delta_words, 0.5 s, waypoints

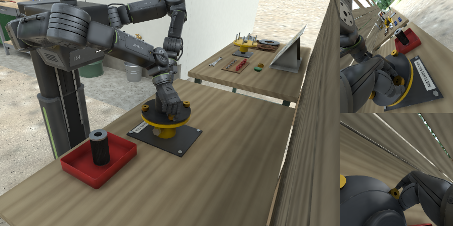R 24 437 715, 0 100 0, 55 0 -84, 13, tips 13 22 104, 12 57 105, 6 38 53, -8 36 47, -18 35 43. L -17 437 872, 0 100 0, 25 0 97, 12, tips 13 -22 104, 13 -57 105, 5 -38 53, -8 -35 47, -18 -35 43. Base. Camera 572, 2 51 86, 100 -4 0

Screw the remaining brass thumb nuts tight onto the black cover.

R right 1 up 2 ccw 50 open 6t500496500i500503500m500500500r500499500l500500500 L left 1 up 2 ccw 49 open 6t500504500i501497500m500500501r500500500l501501500 B500500500
